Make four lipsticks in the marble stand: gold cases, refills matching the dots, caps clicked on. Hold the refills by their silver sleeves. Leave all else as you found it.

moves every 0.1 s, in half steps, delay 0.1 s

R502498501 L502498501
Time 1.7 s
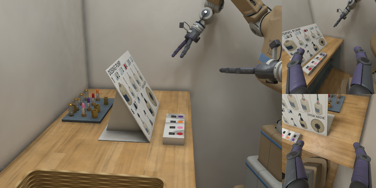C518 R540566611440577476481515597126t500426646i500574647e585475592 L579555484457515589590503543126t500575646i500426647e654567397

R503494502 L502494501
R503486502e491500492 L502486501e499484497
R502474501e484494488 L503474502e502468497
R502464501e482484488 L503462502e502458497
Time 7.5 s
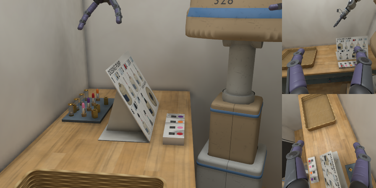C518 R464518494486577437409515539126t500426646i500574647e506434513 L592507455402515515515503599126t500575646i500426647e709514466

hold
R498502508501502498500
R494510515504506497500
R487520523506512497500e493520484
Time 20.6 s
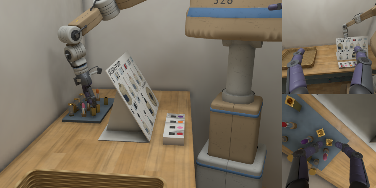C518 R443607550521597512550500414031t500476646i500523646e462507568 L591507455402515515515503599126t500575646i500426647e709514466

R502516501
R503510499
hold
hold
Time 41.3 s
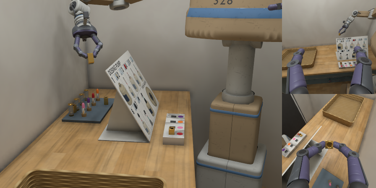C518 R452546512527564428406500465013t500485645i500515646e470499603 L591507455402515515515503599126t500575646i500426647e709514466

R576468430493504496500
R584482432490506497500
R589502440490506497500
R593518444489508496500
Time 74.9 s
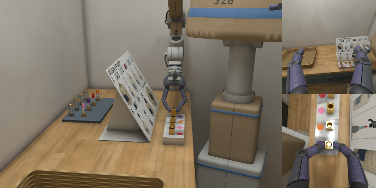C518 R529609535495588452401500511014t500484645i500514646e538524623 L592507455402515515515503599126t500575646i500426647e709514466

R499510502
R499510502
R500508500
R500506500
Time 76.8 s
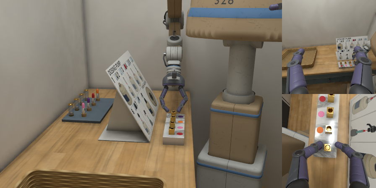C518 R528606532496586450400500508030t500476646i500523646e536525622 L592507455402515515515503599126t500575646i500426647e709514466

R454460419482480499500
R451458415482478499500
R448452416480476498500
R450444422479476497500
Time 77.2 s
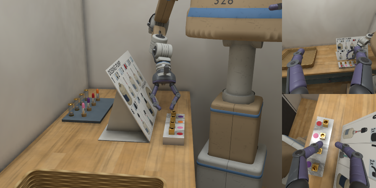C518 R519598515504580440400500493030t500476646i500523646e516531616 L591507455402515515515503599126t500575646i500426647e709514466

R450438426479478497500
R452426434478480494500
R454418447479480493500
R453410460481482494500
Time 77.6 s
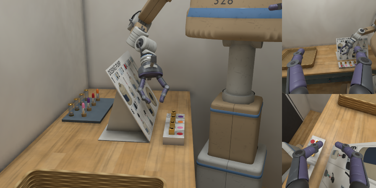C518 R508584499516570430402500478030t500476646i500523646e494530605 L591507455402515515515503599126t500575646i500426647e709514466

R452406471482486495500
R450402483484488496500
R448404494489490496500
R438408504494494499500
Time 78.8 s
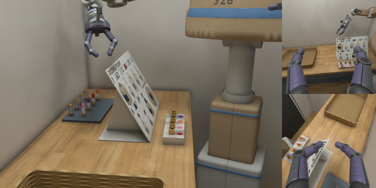C518 R462544505522572435405501469030t500476646i500523646e468496601 L591507455402515515515503599126t500575646i500426647e709514466

R419530567510514503500e508496514
R426542575505518503500e517510523
R437550579501520503500
R446556584497522501500
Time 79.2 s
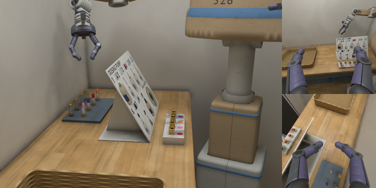C518 R445551519514576436402501479030t500476646i500523646e470496603 L591507455402515515515503599126t500575646i500426647e709514466

R457562588496522500500
R467562587495522502500
R474564591493522501500
R484564590495522502500
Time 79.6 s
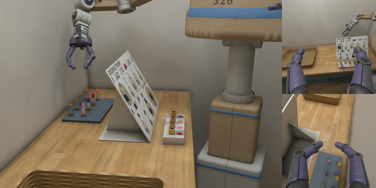C518 R435564537505573432400501494030t500476646i500523646e478503610 L591507455402515515515503599126t500575646i500426647e709514466

R492566592496522503500
R499564591497520501500
R505560590500520500500
R510560588504520500500
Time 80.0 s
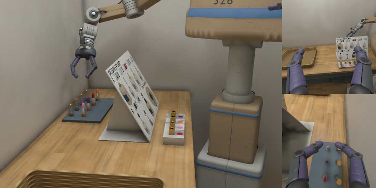C518 R433578556494570429400501509030t500476646i500523646e487509616 L591507455402515515515503599126t500575646i500426647e709514466

R516558587506520501500
R518558586507518499500
R521556578507516499500
R516548562507512499500
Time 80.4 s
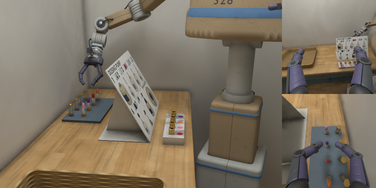C518 R436591575485573433403500523030t500476646i500523646e494512620 L591507455402515515515503599126t500575646i500426647e709514466

R514540545505510498500
R509530528504506500500
R506518515
R503508506503502499500
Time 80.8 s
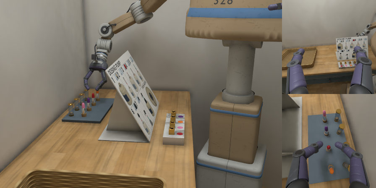C518 R438599583481575437404500528030t500476646i500523646e496515620 L591507455402515515515503599126t500575646i500426647e709514466

hold
R503498499500500500500
hold
R500496500
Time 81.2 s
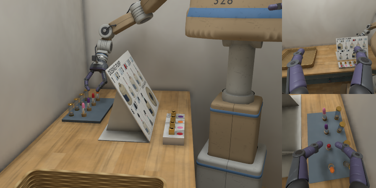C518 R438600583481575437404500529030t500476646i500523646e496515619 L591507455402515515515503599126t500575646i500426647e709514466

R500496500
hold
R503506499
R502514501
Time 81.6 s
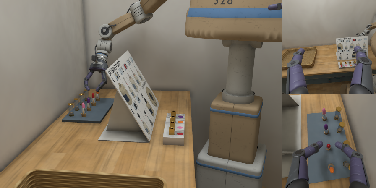C518 R438600583481575437404500529030t500476646i500523646e496515619 L591507455402515515515503599126t500575646i500426647e709514466

R502526501
R502536501
R502536501
R502528501
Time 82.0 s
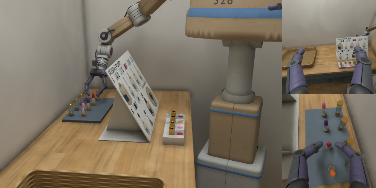C518 R438607583481575437404500529030t500476646i500523646e493518616 L591507455402515515515503599126t500575646i500426647e709514466

R502520501
R502512501
R502504501
hold
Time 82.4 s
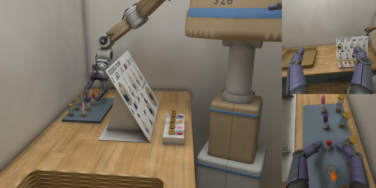C518 R438611584481575437404500529030t500476646i500523646e490520612 L591507455402515515515503599126t500575646i500426647e709514466

hold
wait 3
R507496499
hold
hold
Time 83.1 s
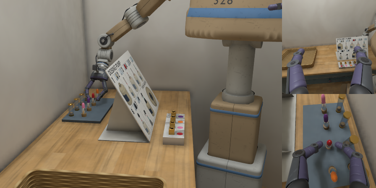C518 R439611583481575437404500529030t500476646i500523646e490520612 L591507455402515515515503599126t500575646i500426647e709514466

hold
R502502501t500504500i500496500
R499504502
hold
Rt500504500i500496500
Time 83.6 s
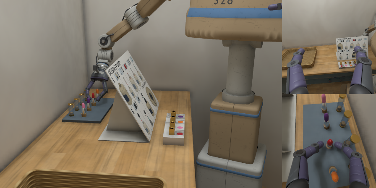C518 R439612584481575437404500529025t500479646i500521646e490521611 L591507455402515515515503599126t500575646i500426647e709514466

Rt500504500i500496500
Ri500496500
Rt500504500i500496500
Rt500504500i500496500
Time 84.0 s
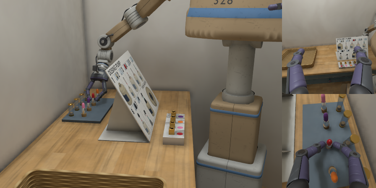C518 R438612584481575437404500529017t500483646i500517646e490521611 L591507455402515515515503599126t500575646i500426647e709514466

R503488499i500496500
R503476499t500503499i500495498
R504462497t500511495i500482492
R502452492497498501500t500519490i500471484
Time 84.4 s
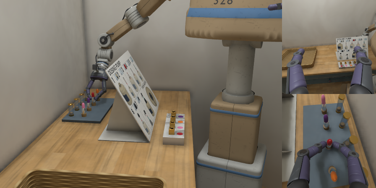C518 R438610583481576437404500529013t500486646i500515647e491520613 L591507455402515515515503599126t500575646i500426647e709514466

R499436474495496502500t500521489i500468482
R496422454489492503500t500521489e519476527
R495418435486490504500e509478521
R495418424487488502500
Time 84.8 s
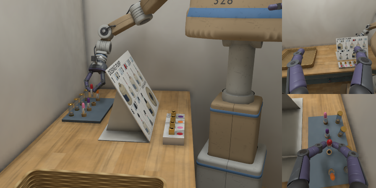C518 R438598578482573434403500526009t500487645i500513646e496516619 L591507455402515515515503599126t500575646i500426647e709514466

R493418418489486503500
R496420417490484501500
R498420414493484501500
R499422415496484500500
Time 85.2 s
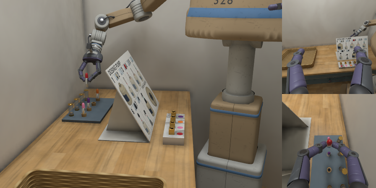C518 R436581561488568428401500516009t500487645i500513646e495512620 L591507455402515515515503599126t500575646i500426647e709514466

R504424415498482499500
R506424416500482500500
R509422414502480501500
R515424412504480500500
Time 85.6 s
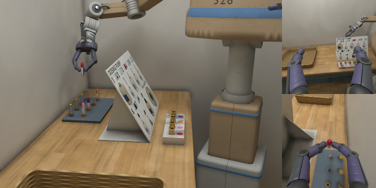C518 R436565543497567426400500504009t500487645i500513646e487509617 L591507455402515515515503599126t500575646i500426647e709514466

R524428412503482499500
R530432414503482499500
R538438416500482500500
R546442413497482501500
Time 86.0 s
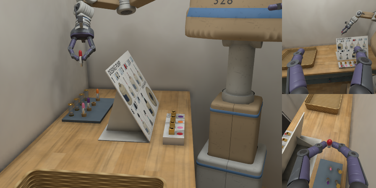C518 R441551524507570429400500491009t500487645i500513646e477504609 L591507455402515515515503599126t500575646i500426647e709514466

R559452414494482499500e469472469
R568464419490484497500e477478476
R577476424486488497500e486494481
R583488430484490496500e493504487
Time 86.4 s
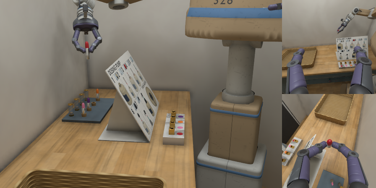C518 R452541505516567428402500478009t500487645i500513646e469498602 L591507455402515515515503599126t500575646i500426647e709514466

R593502435480492495500e499512493
R597518446478496494500e507524499
R596532460480502495500e517544503
R596548471482506495500e528562507
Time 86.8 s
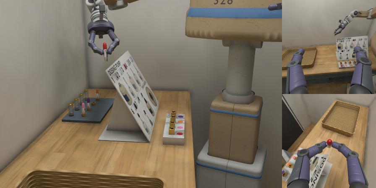C518 R471541491522558422404500473009t500487645i500513646e469500600 L591507455402515515515503599126t500575646i500426647e709514466

R595564486484510496500e545580514
R587574500488512498500e566592521
R583584512494516499500
R577586518500518500500
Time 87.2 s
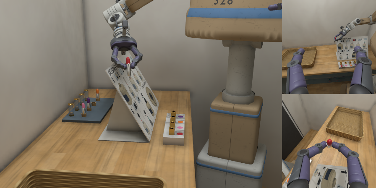C518 R490554487518549415402500479009t500487645i500513646e477515602 L591507455402515515515503599126t500575646i500426647e709514466

R574588523509520500500
R570586526513520501500
R571586524520522502500
R572584519524522502500
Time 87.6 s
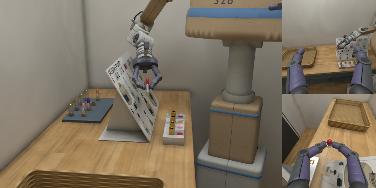C518 R505573491506553415400500493009t500487645i500513646e500532607 L591507455402515515515503599126t500575646i500426647e709514466

R570576514530520500500
R568572510531518499500
R555562508526514499500
R540554506522510498500
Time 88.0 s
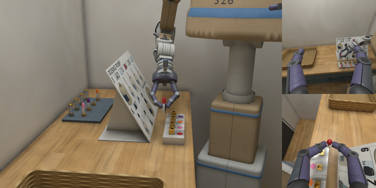C518 R519590494494568427400500508009t500487645i500513646e527542604 L592507455402515515515503599126t500575646i500426647e709514466

R520538505
R505524503505502498500
R498510503
hold
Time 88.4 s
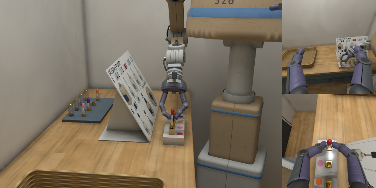C518 R525600495492575435401500512009t500487645i500513646e538544600 L592507455402515515515503599126t500575646i500426647e708514466

R499498502
hold
hold
R498500503
R497502505
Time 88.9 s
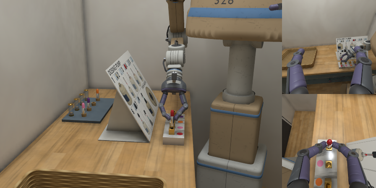C518 R525600495492576435401500512009t500487645i500513646e538544599 L592507455402515515515503599126t500575646i500426647e709514466

R499504506
R500506504
R498508503
R498508503
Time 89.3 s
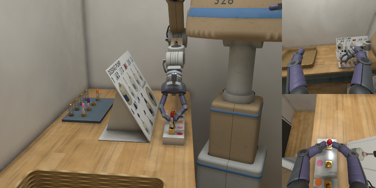C518 R525602495492576435401500512009t500487645i500513646e538544599 L592507455402515515515503599126t500575646i500426647e709514466

R499508502
R499508502
R501508503
R500510504
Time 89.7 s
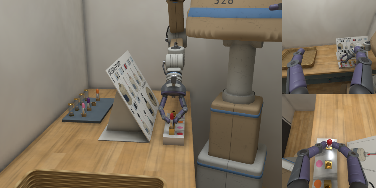C518 R525604495492575435401500512009t500487645i500513645e538545599 L592507455402515515515503599126t500575646i500426647e709514466

hold
hold
hold
R501510503t500525487i500463477
R501516503t500526485i500462475
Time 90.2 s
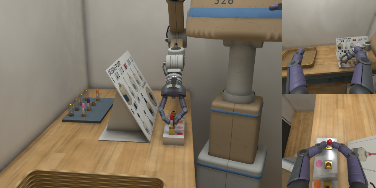C518 R525604495492575435401500513009t500488645i500513645e538545599 L592507455402515515515503599126t500575646i500426647e709514466

R498520503i500461475
R498520503
R500516504
hold
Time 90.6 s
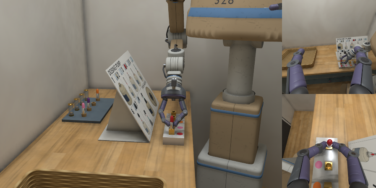C518 R525606495492575434401500513008t500488644i500513645e537545598 L592507455402515515515503599126t500575646i500426647e709514466

hold
R498506503t500520490i500469483
R498498503t500507497i500488496
R498498503t500499500i500501500
Rt500497500i500503500
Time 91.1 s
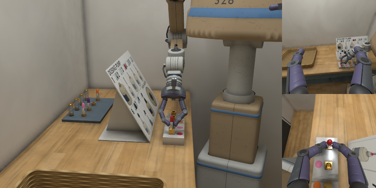C518 R525606495492575435401500513009t500487645i500513646e537545599 L592507455402515515515503599126t500575646i500426647e708514466

R501500503t500496500i500505500
R501496503t500494500i500506500
R499484502t500493501i500506501
R499468502t500496501i500504501
